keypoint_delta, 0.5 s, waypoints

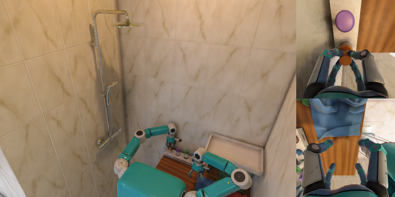R 355 1170 923, 0 100 0, -96 0 -29, 81, tips 0 -47 123, 47 0 123, 0 47 123, -47 0 123. L 207 1246 1303, 1 100 0, 28 0 -96, 21, tips 0 16 122, 16 0 122, 0 -19 122, -18 0 122. Base. Camera 1357, 0 49 87, 100 0 0

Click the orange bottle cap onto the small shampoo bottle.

R500500500504500501495500498t500500500i500500501m500500501r500500500 L500520501496500513504500485t500473481i464500472m500537470r537499470 B500500500
